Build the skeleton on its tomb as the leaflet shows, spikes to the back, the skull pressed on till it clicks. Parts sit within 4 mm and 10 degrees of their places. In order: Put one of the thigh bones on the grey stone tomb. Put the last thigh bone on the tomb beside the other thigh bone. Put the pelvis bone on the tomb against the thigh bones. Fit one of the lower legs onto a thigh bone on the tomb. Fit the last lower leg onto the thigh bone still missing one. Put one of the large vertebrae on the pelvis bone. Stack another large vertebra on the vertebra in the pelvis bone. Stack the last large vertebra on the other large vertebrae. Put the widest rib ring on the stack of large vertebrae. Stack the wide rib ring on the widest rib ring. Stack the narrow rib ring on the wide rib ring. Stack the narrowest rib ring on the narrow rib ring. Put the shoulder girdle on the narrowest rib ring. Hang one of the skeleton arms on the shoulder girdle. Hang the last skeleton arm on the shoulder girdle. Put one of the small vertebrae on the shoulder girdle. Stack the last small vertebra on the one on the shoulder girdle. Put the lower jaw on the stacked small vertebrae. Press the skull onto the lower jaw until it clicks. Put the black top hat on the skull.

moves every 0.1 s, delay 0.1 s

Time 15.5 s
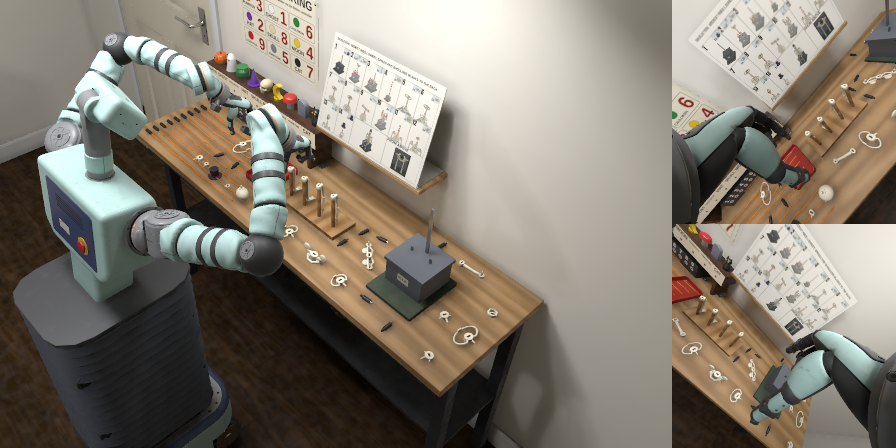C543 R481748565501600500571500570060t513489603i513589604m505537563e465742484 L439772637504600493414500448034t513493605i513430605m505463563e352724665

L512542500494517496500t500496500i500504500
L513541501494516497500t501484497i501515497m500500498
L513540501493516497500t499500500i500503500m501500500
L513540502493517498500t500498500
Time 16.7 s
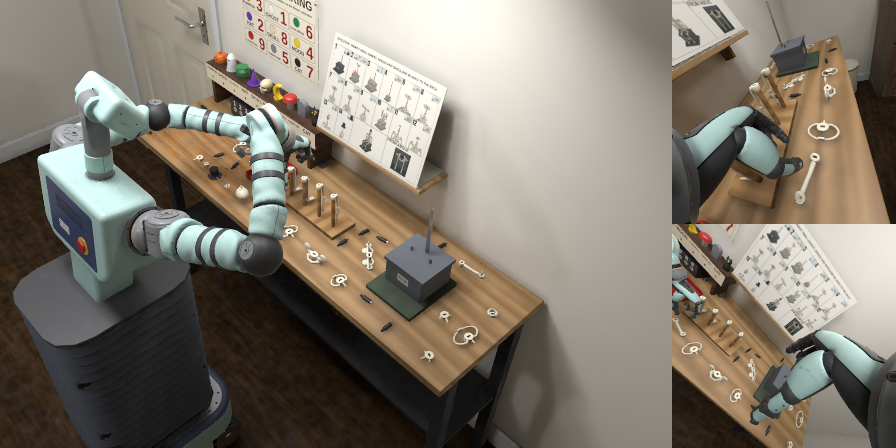C543 R481748565501600500572500570060t513489603i513589604m505537563e464742484 L459830637491593463402499521016t513480604i513441605m505463562e366781670

L506522500498506500500
L502510499500503500500
hold
hold
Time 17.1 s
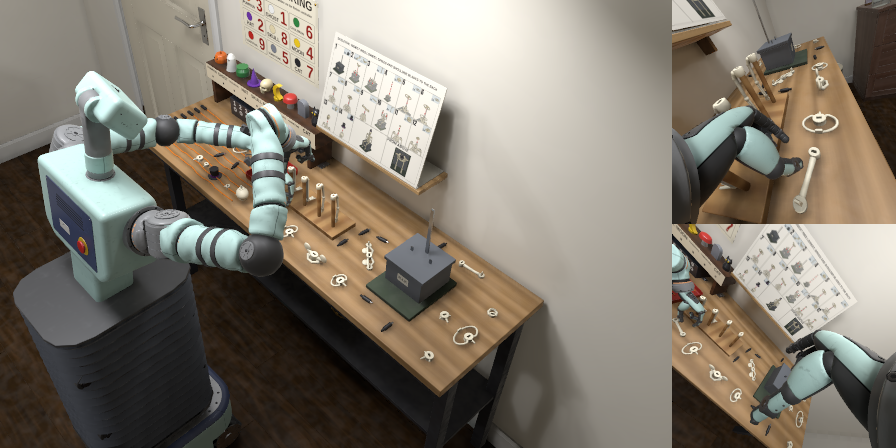C543 R481748564501600500572500570060t513489603i513589604m505537563e465742484 L462839636487591461405500530016t513480604i513441605m505463562e373790662

hold
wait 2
L498498500
L497497500
L497497500
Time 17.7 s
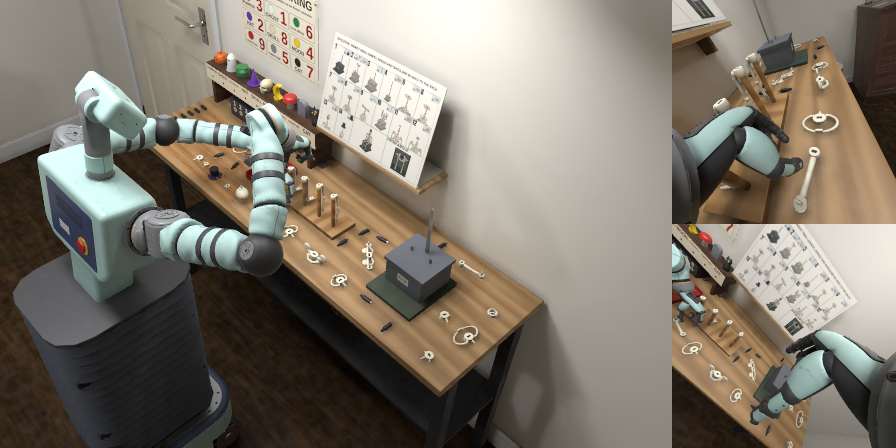C543 R481748564501600500571500570060t513489603i513589604m505537563e465742484 L462838636488591462405500530016t513480604i513441605m505463562e373790662

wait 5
R498498500
hold
L498500498
L497504492
L496508487
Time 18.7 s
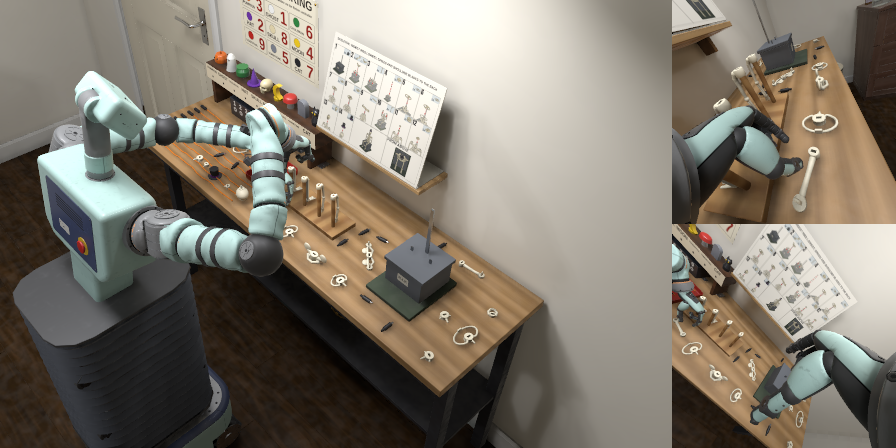C543 R481748565501600500571500570060t513489603i513589604m505537563e465742484 L461838636488592462405500530016t513480604i513441605m505463562e372790662

L495511485499501500500
L496513486
L497512492
L498510497
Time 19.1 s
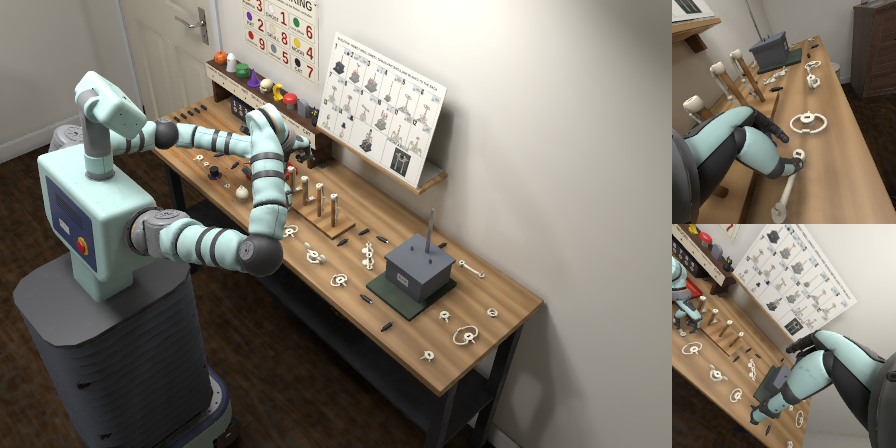C543 R481748564501600500571500570060t513489603i513589604m505537563e465742484 L460844630487591461405500531016t513480604i513441605m505463562e372793661

L498508499
L498506499
hold
hold
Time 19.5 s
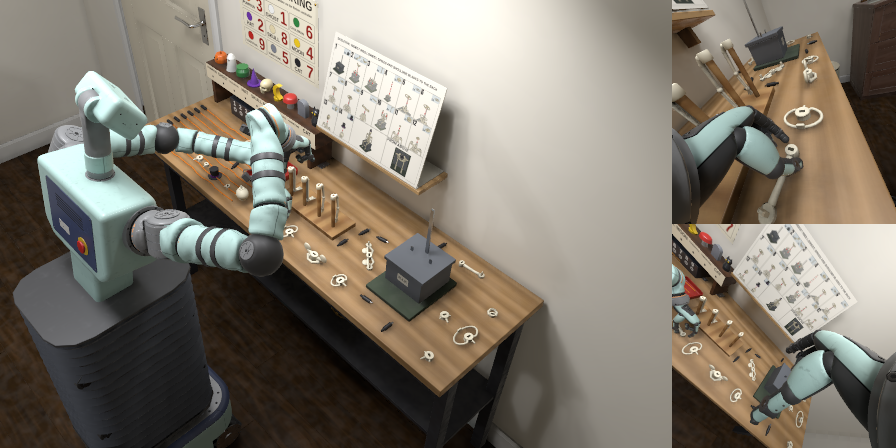C543 R481748565501600500571500570060t513489603i513589604m505537563e465742484 L460848629487591461405500531016t513480604i513441605m505463562e372796660

Lt500499500
Lt500496500i500504500
hold
Lt500496500
Lt500497500i500504500
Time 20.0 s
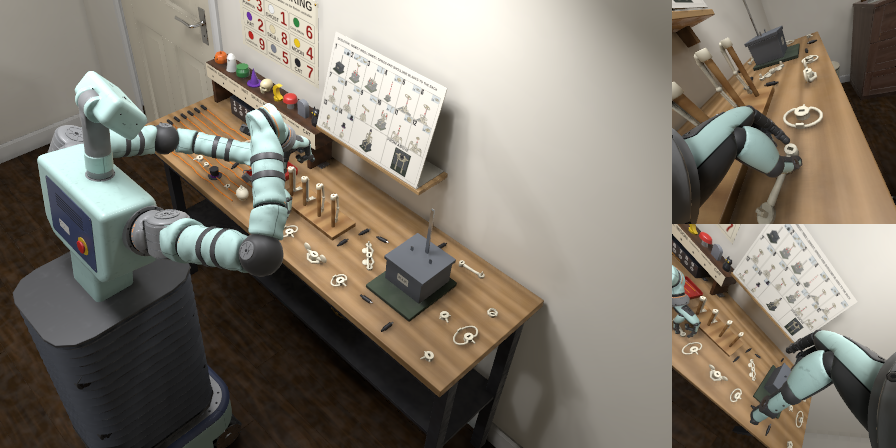C543 R481748565501600500571500570060t513489603i513589604m505537563e465742484 L460848629487591461405500531011t513477604i513443605m505463562e372796659

Lt500497500
Lt500497500i500504500
Li500504500
Lt500501500i500501500
Lt500497499i501503499m500500499
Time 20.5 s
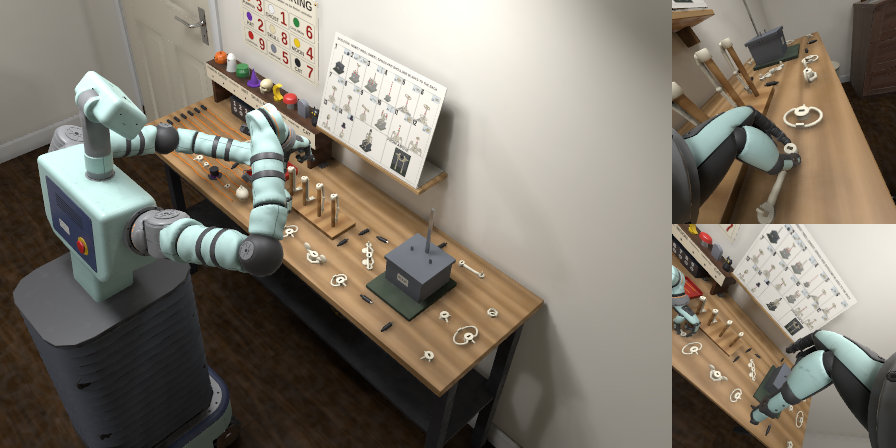C543 R481748565501600500571500570060t513489603i513589604m505537563e465742484 L460848629487591461405500531007t513474604i513447605m505463562e372796659

Lt500494498i501505498m500500497
hold
Lt500494499i500505499m500500497
Lm500500497
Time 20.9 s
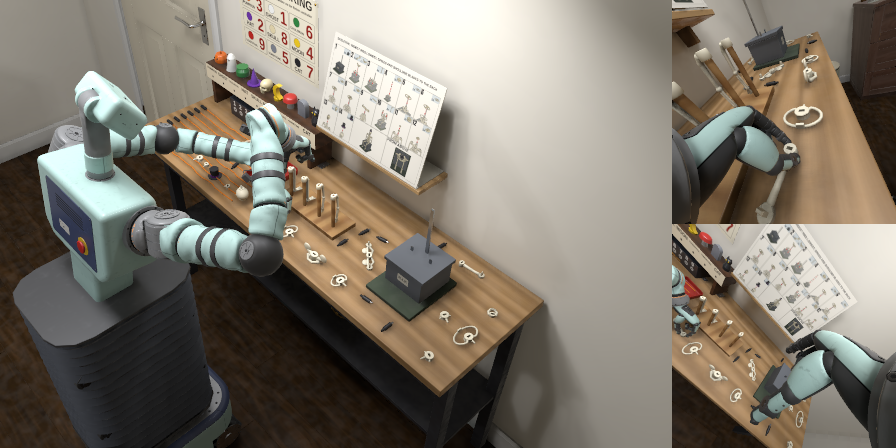C543 R481748565501600500571500570060t513489603i513589604m505537563e465742484 L460848629487591461405500531006t513474604i513448605m505463560e372796659

Lt500497499i500503499
Lt501497499m500500497
L497492500500498499500m500500499
L496484501500496499500e495488511
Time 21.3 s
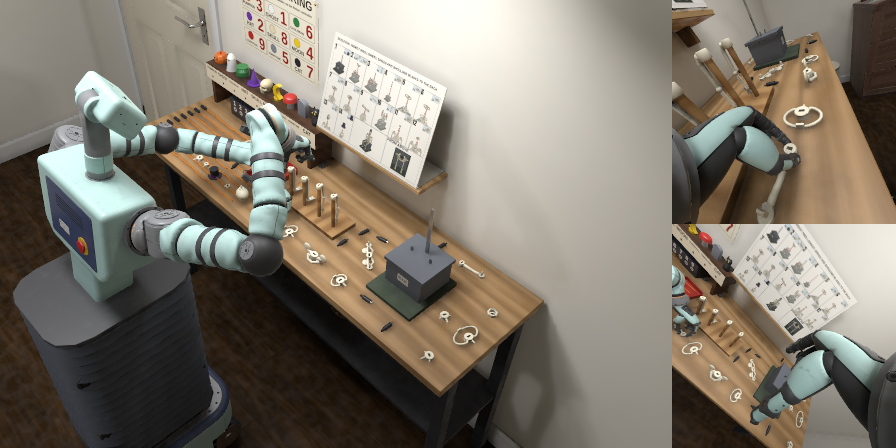C543 R481748564501600500571500570060t513489603i513589604m505537563e465742484 L460848629488591461405500530006t513474604i513448605m505463557e372796659

L493478502501491500500e491481517
L489474502500487500500
L486474502500485500500
L486475502500483500500t500495499i501504499
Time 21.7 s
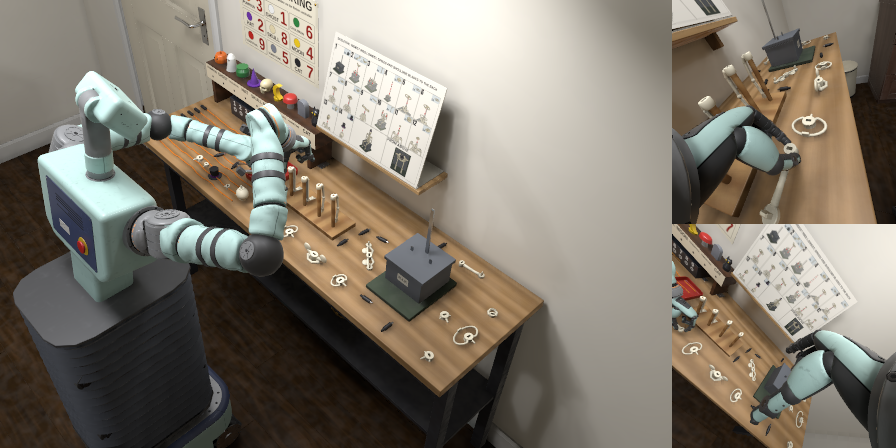C543 R481748565501600500571500570060t513489603i513589604m505537563e465742484 L457839630494592460401500515006t513474604i513448605m505463557e367789667

L487475501499483500500i501505499m500500499
L487476501499483501500t500494499
L486477501499483501500m500500498
L486478501499483500500
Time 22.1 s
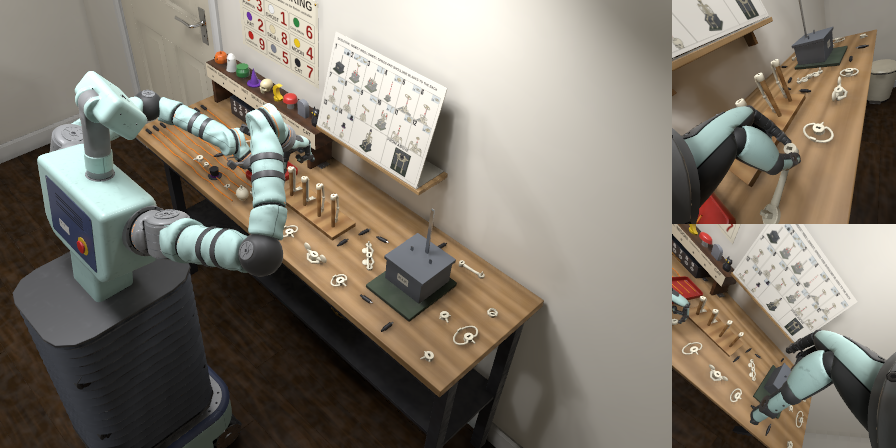C543 R481748564501600500571500570060t513489603i513589604m505537563e465742484 L452829631505592460401500488006t513473604i513448605m505463556e360776674

L487478501500483500500i500506499
L487478501500483501500
L487478501500483501500
L487477501500483500500
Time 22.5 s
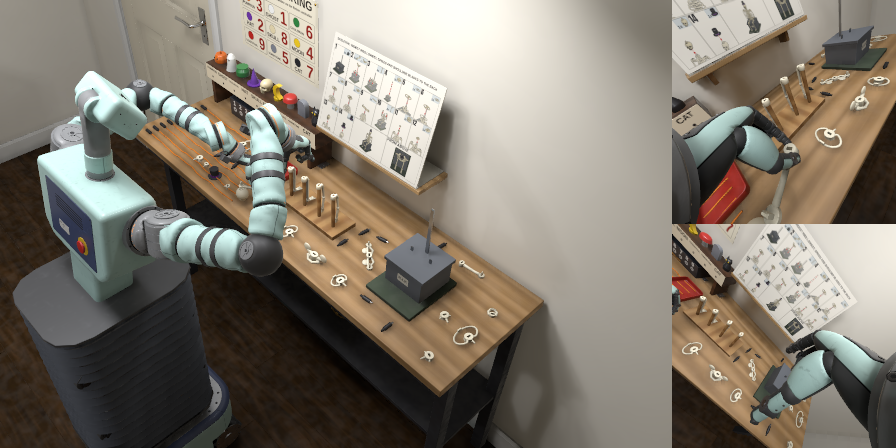C543 R481748565501600500571500570060t513489603i513589604m505537563e465742484 L446819632515592463407500462006t513473604i513448605m505463555e355769677

L487476501500483500500
L486476501500483500500
L486477501500484500500e499478499
L487477501499485501500
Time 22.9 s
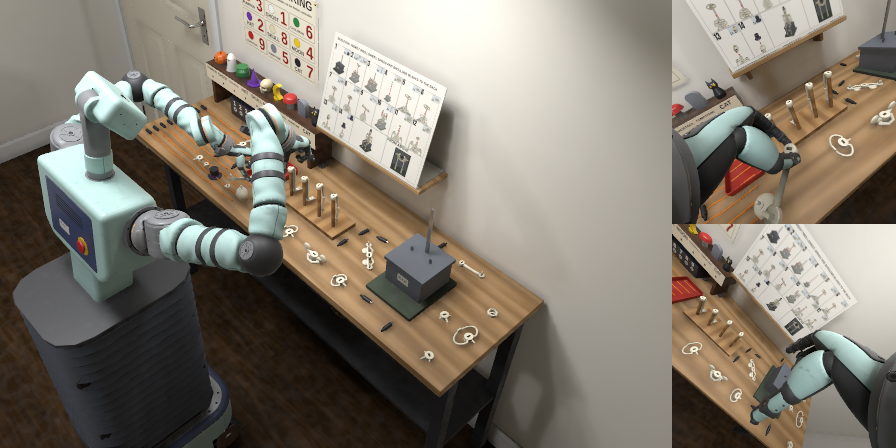C543 R481748565501600500571500570060t513489603i513589604m505537563e465742484 L441809633526591468420501440006t513473604i513448605m505463555e353762678

L489481501500488501500
L492486501500492501500
L495492500500496501500t501495499i501505499
L497496500t500497499i500503499
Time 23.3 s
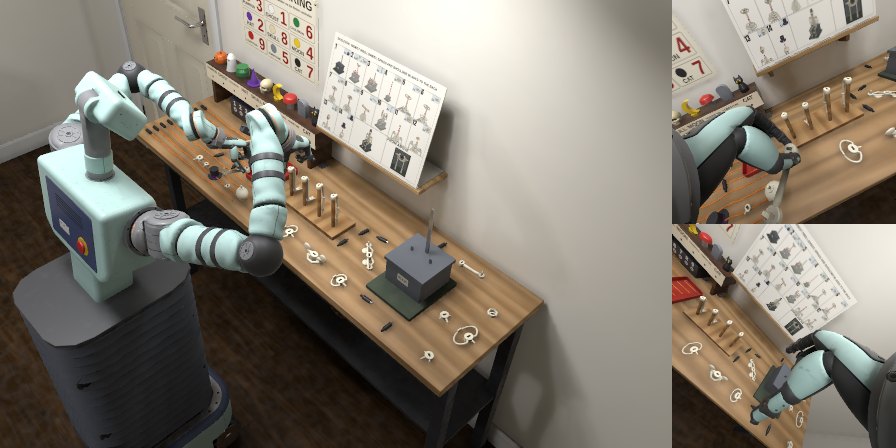C543 R481748564501600500571500570060t513489603i513589604m505537563e465742485 L438802633530591472431500428006t513473604i513448605m505463555e352754677

L498499500500500500500m500500501
Lm500500502
hold
B500497501
